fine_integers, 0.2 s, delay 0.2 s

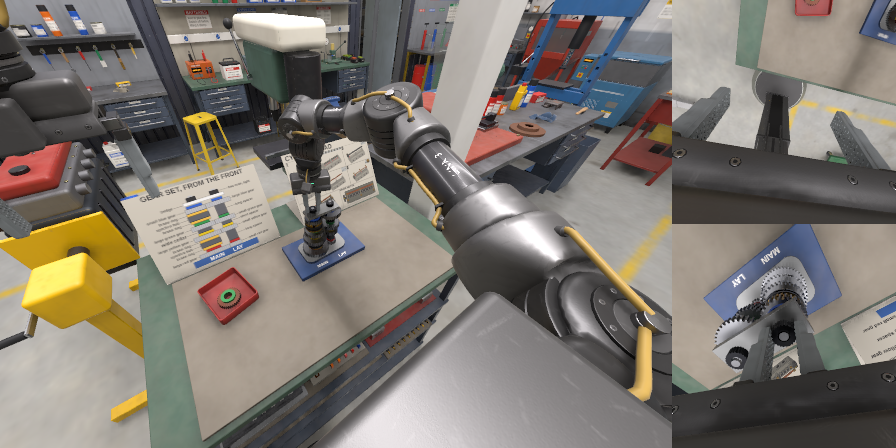R 652 -330 236, 0 0 -100, 37 93 0, 24. L 454 56 555, 0 0 -100, 0 -100 0, 110. Base. Head -35 43. Camera 118 -47 724, 60 -42 -68, -57 -82 0
65245,-33034,23637,5918,30852,-43,2376,45404,5624,55472,31415,6,-6,11000,0,0,0,-6102,7495

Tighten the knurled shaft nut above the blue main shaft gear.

65265,-33056,23608,11156,29379,-28,3376,45405,5589,55475,31414,5,5,11000,3,-2,-1,-6098,7493
